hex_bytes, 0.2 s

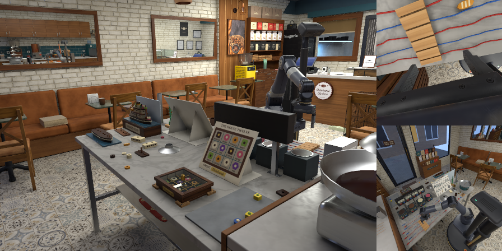R 670 426 1521, 0 100 -1, -66 1 75, 96. Base. Camera 561, -1 26 97, 100 3 0

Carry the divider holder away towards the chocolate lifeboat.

7F88087F1800800800215800800800
